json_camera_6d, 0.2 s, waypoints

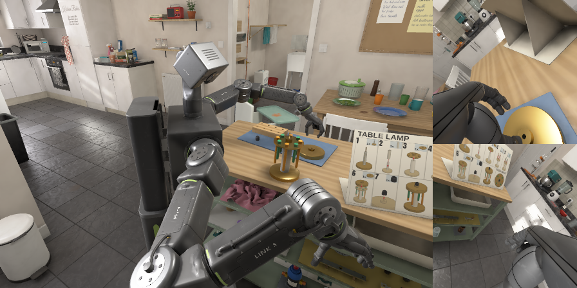R 257 245 510, 1 89 45, 99 -8 14, 81, tips 13 -10 103, 18 89 104, 3 90 105, -11 90 102, -24 88 86. L 501 -49 1240, 0 89 45, -92 -17 34, 41, tips 13 -13 104, 20 -66 106, 6 -66 105, -8 -33 55, -18 -33 50. Base. Camera 1476, -1 -89 -45
{"right": {"position": [0.257, 0.245, 0.510], "rotation": [-0.160, -0.448, 0.880, 0.987, -0.080, 0.139], "gripper": 0.081, "thumb": [0.013, -0.010, 0.103], "index": [0.018, 0.089, 0.104], "middle": [0.003, 0.090, 0.105], "ring": [-0.011, 0.090, 0.102], "little": [-0.024, 0.088, 0.086]}, "left": {"position": [0.501, -0.049, 1.240], "rotation": [-0.382, 0.419, -0.824, -0.924, -0.170, 0.342], "gripper": 0.041, "thumb": [0.013, -0.013, 0.104], "index": [0.020, -0.066, 0.106], "middle": [0.006, -0.066, 0.105], "ring": [-0.008, -0.033, 0.055], "little": [-0.018, -0.033, 0.050]}, "base": [0.000, 0.000, 0.000]}

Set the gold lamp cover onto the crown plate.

{"right": {"position": [0.257, 0.245, 0.510], "rotation": [-0.160, -0.448, 0.880, 0.987, -0.081, 0.138], "gripper": 0.081, "thumb": [0.013, -0.010, 0.103], "index": [0.018, 0.089, 0.104], "middle": [0.003, 0.090, 0.105], "ring": [-0.011, 0.090, 0.102], "little": [-0.024, 0.088, 0.086]}, "left": {"position": [0.516, -0.015, 1.276], "rotation": [-0.267, 0.442, -0.857, -0.964, -0.113, 0.242], "gripper": 0.041, "thumb": [0.013, -0.013, 0.105], "index": [0.020, -0.065, 0.106], "middle": [0.005, -0.066, 0.106], "ring": [-0.008, -0.034, 0.055], "little": [-0.018, -0.033, 0.050]}, "base": [0.000, 0.000, 0.000]}
